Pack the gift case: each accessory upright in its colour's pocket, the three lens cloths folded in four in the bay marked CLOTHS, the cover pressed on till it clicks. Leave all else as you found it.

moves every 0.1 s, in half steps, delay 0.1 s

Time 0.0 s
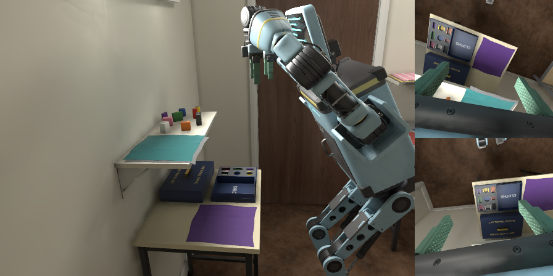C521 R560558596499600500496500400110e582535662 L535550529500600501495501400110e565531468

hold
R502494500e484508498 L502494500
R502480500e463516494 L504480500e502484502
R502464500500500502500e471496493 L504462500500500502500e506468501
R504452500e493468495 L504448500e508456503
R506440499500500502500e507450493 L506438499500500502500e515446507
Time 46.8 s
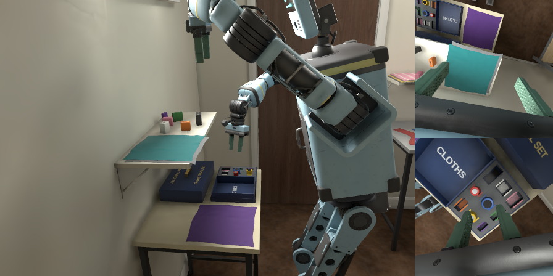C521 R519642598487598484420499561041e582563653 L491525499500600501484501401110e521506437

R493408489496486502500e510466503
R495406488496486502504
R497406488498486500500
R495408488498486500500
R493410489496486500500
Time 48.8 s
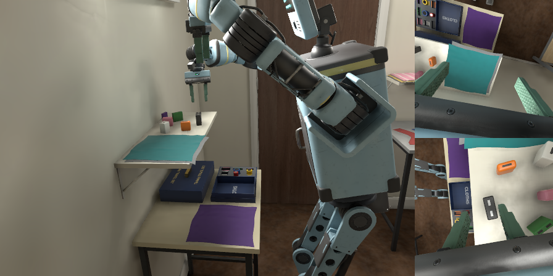C521 R480578580500594466400500500048e549540632 L491525499500600501484500401110e520506438

R496534500
R500522502500500500500
R500510500
hold
hold
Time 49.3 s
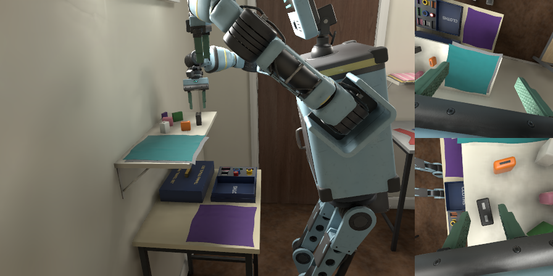C521 R479585580500594466400500499048e547544632 L491525499500600501484500401110e520506438

hold
R502504502
R500510502
R500518500
R500524500
R500526500
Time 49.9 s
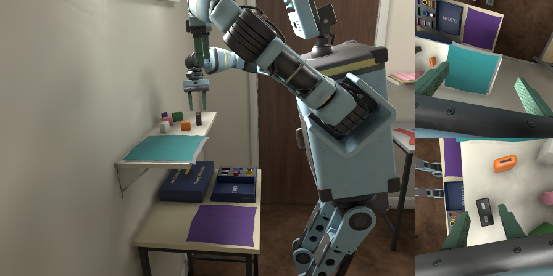C521 R479588580500594466400500499048e547545632 L491525499500600501484501401110e520506438

R500526500
R500520500
R500512500
R500504500
hold
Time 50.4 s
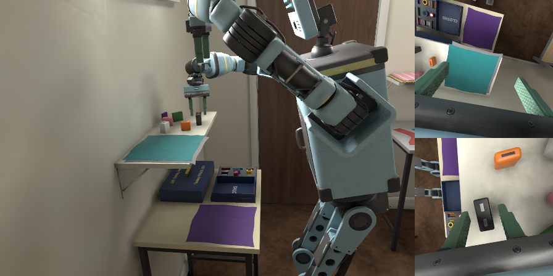C521 R479593580500594466400500499048e547547633 L491525499500600501484501401110e520506438

R500500500498500500497
hold
R500500500500500500497
hold
R500500498500500500497
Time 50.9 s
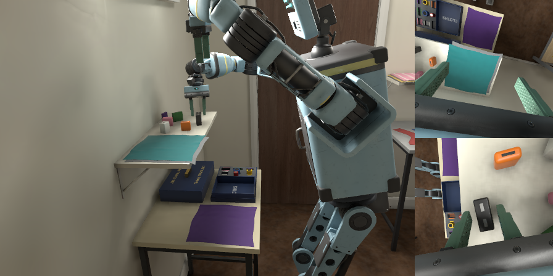C521 R479593580500594466400500499042e547548633 L491525499500600501484500401110e520506438

hold
R500500500500500500497
hold
R500500500500500500497
hold
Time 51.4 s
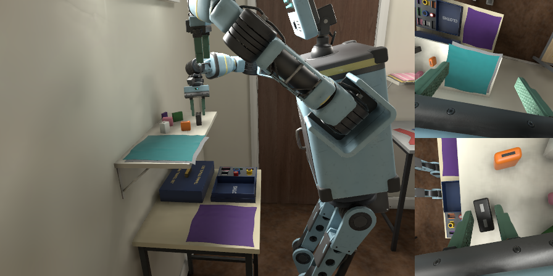C521 R479593580500594466400500499033e547548633 L491525499500600501484500401110e520506438

R500500500500500500497
hold
R500500500500500500497
hold
R500500500500500500497
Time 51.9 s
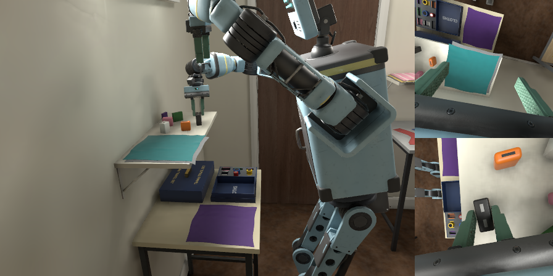C521 R479593580500594466400500499027e547548633 L491525499500600501484500401110e520506438

hold
R500500500500500500497
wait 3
R500492500
R500484500e502486498
R500472500
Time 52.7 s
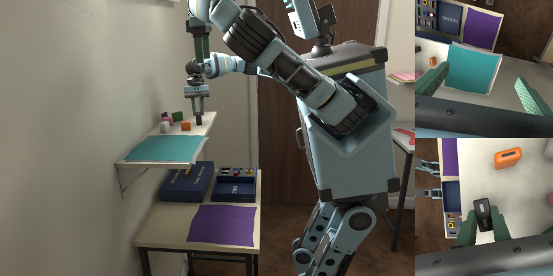C521 R479592580500594466400500499024e547546633 L491525499500600501484500401110e520506438

R500460500
R502446500500502500500
R504436500500506500500
R508442503500516500500
R517456504500526500500
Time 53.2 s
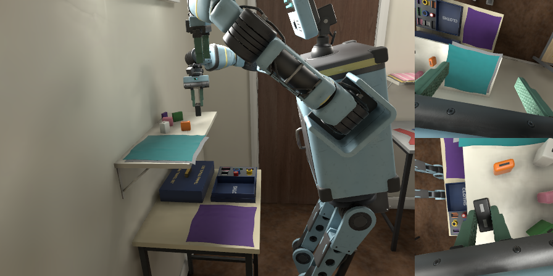C521 R479579580499594466400500503024e549540632 L491525499500600501484500401110e520506437

R521476506500532500500
R521494506500534500500
R521502506500534498500
R521502506500534498500e532492521
R521502508500532500500e532490519
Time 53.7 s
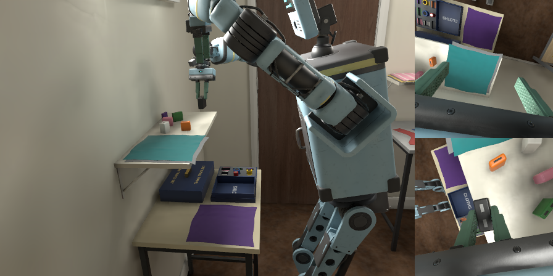C521 R485575581489594468406500533024e557538638 L491525500500600501484501401110e520506437

R523502508500532500500
R523502506500534500500
R521502506500534500500
R521500508500534500500
R521502508500534498500
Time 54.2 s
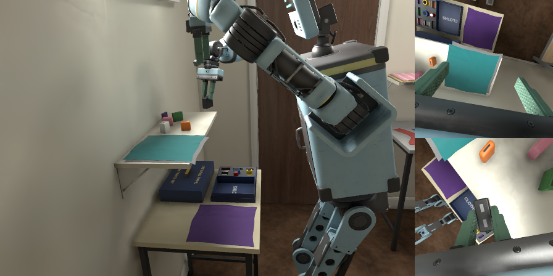C521 R490575583479594472419499559024e563537642 L491525499500600501484501401110e521506437

R521502508500534498500
R523500506500534500500
R523500508500534500500
R523502508500534500500
R521502508500534500500e521488506
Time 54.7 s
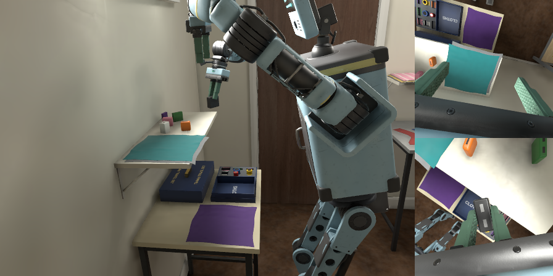C521 R497576585471594481445500583024e570536646 L491525499500600501484501401110e521506437

R521502508500534498500e517490504
R523502508500532498500e515496505
R523500508502532500500
R523504508502534500500
R523506508500534500500
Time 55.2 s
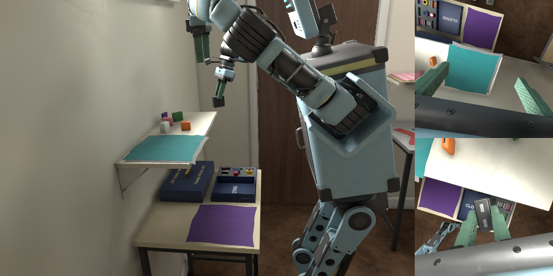C521 R503576588467594492474499597024e574535647 L491525499500600501484501401110e521506437

R523512510500534500500
R525526510500534498500
R525550508500532498500
R521570508500530500500
R515584507500524500500e499520506
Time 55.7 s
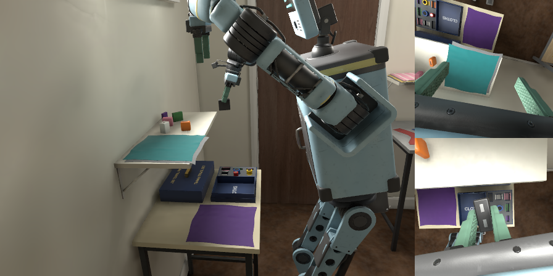C521 R509585590466594502506500600024e576538649 L491525499500600501484501401110e521506437

R510592503500514500500
R506594501500508500500
R504594502
R502596500
R500594500e482532498
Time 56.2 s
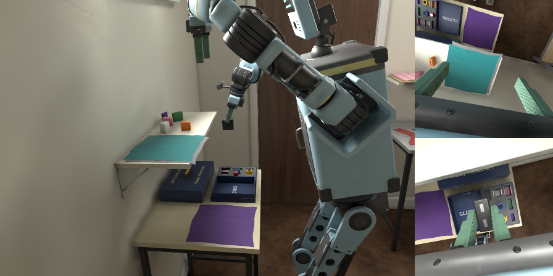C521 R511611591466594506516500599024e573547649 L491525499500600501484501401110e520506437

R500594500e480530496
R502594500e477536494
R502596500e477542492
R498594500e475542490
R492592501e473542487
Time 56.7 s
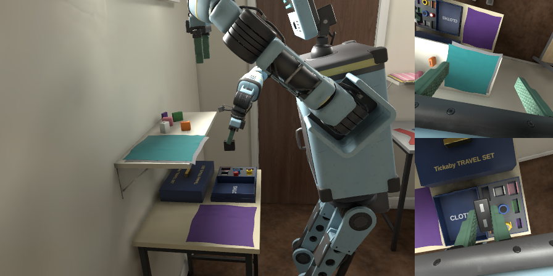C521 R511637591466594506516499599024e566557647 L491525499500600501484500401110e521506437

R486592501e470544485
R472574505e470534483
R466560505e470528481
R468546505e476522482
R476536504e482518486
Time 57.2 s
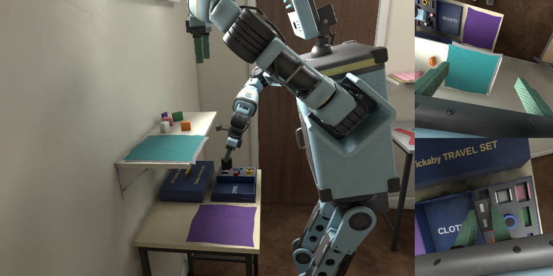C521 R505658592466594506516499599024e558566643 L491525499500600500484500401110e521506438

R488534503e487518489
R494534501e489518491
R496524500
R498516500
R500508500
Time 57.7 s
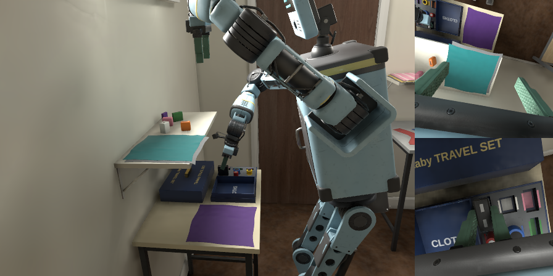C521 R502667592466594506516499599024e556570640 L491525499500600501484500401110e521506437

hold
hold
R500502500
R500506500500502500500
R500510500
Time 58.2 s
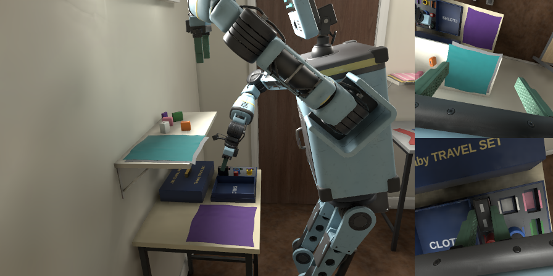C521 R502668592466594506516499599024e556571640 L491525499500600501484500401110e520506437

R498512500502500502500
R498514500
R500516500
R500516500
R500514500
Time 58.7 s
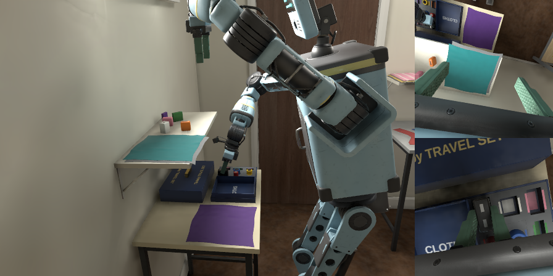C521 R501672592466594507516499599024e555573639 L491525499500600501484500401110e520506437

R500510500
R500508500
hold
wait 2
R502502500500500500505
hold
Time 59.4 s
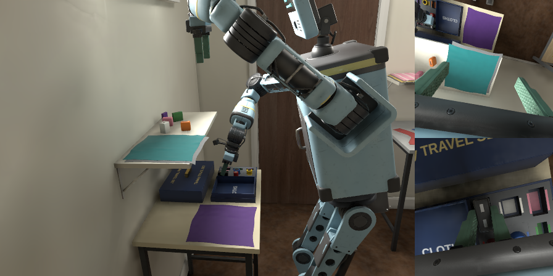C521 R501674593465594507516499599024e555575638 L491525499500600501484501401110e520506437

hold
hold
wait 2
R498492500
R498482500
R500472500e501478506
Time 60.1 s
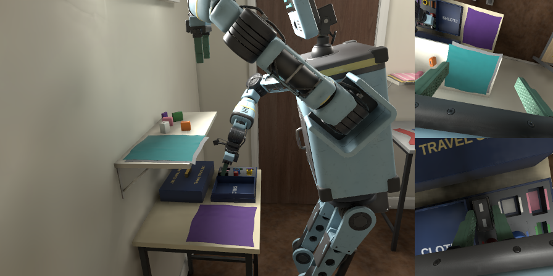C521 R501673593465594507516499599029e555574639 L491525499500600501484500401110e520506437

R504466500
R512458499
R524448498
R547446491
R565446487500500498500e537474524
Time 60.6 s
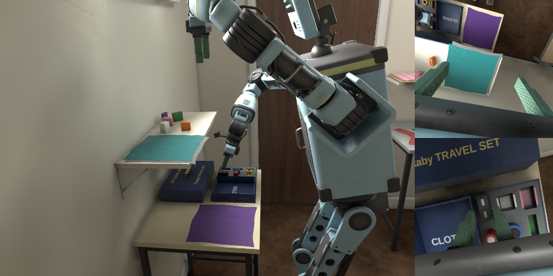C521 R505661592465593507516499599029e560568644 L491525499500600501484501401110e520506438

R563436484e532468521
R546424481500498496500e528464517
R528414479499498494500e517460510
R512408481499498494505e509452505
R504406480499496494500e504450500
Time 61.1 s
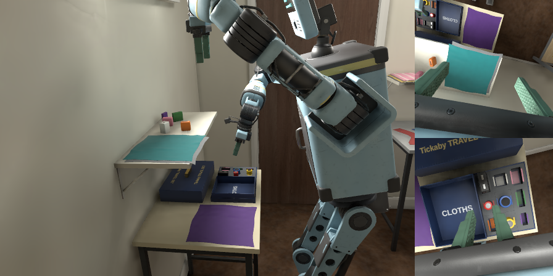C521 R518641587468594506515499599029e567557648 L491525499500600501484501401110e520506438

R500404480499496494500e502450498
R500406480499496492500e499450494
R500408480499496492503e499452494
R498404478499496494500e499450492
R500408478499496494500e497452488
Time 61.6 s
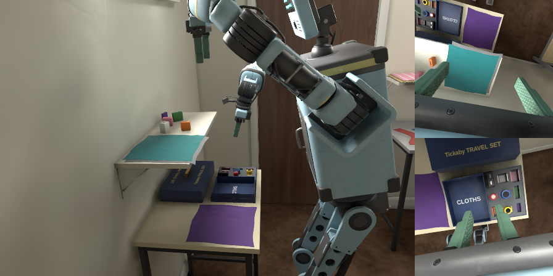C521 R519615582473596504511499599037e567544646 L491525499500600501484501401110e520506438

R494406479499496494500e494452484
R486408477499496492504e488452479
R473414475497496492500e479454472
R459422472497496492500
R443432472499496492500
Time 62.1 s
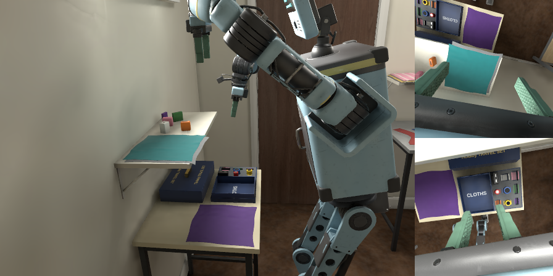C521 R516592576478598502508499600041e565533642 L491525499500600500484500401110e520506438

R429442471499496494500
R419460472499496494500
R411476475499496494500
R409488477499496494500
R407494477500496496500e446496439
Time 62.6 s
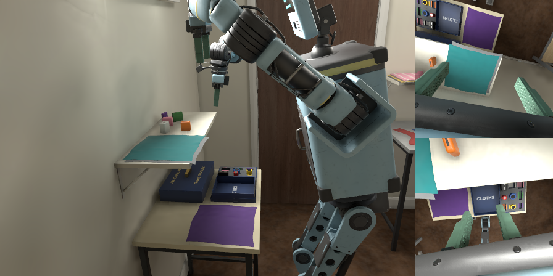C521 R494578567486599501504500600041e548527625 L491525499500600500484500401110e520506438

R405496477500496498500
R407500477500496498500
R416516480500498496500
R426530485502498498500
R453542493502498500500
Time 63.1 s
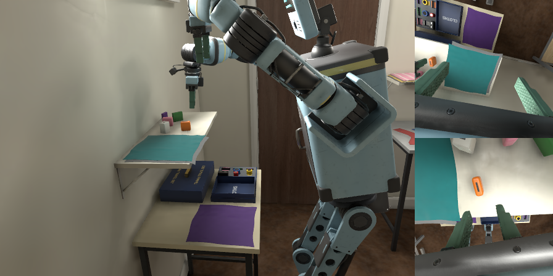C521 R472578561491600500500500600041e536529610 L491525499500600500484500401110e520506438

R480546496
R494538501
R498524502
R500510502
R500504500
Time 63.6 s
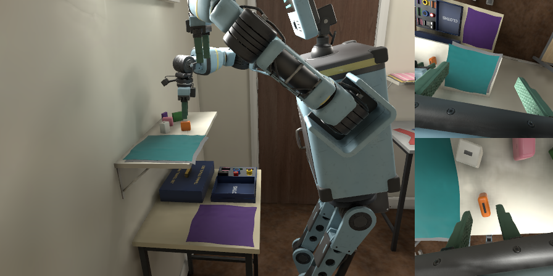C521 R465588560491600501499499600041e532535606 L491525500500600501484500401110e520506438

hold
hold
R500504500
R500510500
R498518502
R498524502498502498500
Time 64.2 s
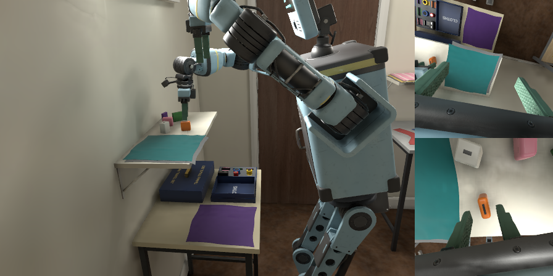C521 R465590560491600500499499600041e531536606 L491525499500600501484501401110e520506438

R498528500
R498526500500500500500
R500520500
R500512500
hold
